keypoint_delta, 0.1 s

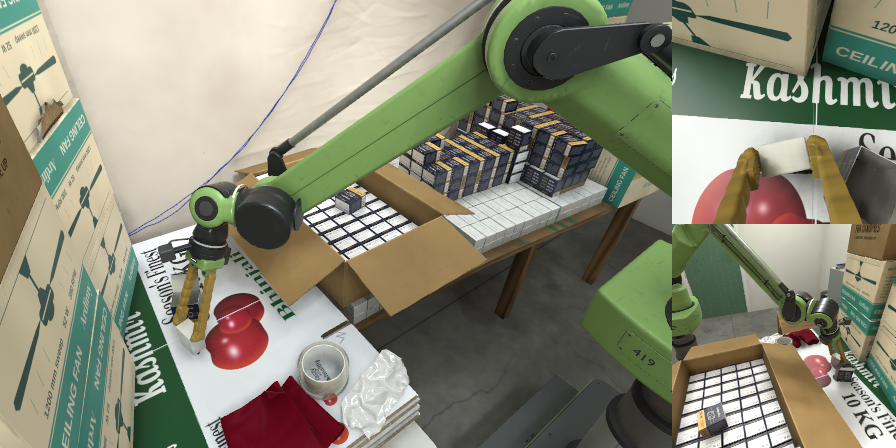R -278 630 514, -29 90 -33, -76 -1 64, 45. Camera 1359, 1 59 81, 100 -1 0

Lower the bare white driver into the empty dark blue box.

R501489495496500505505500497
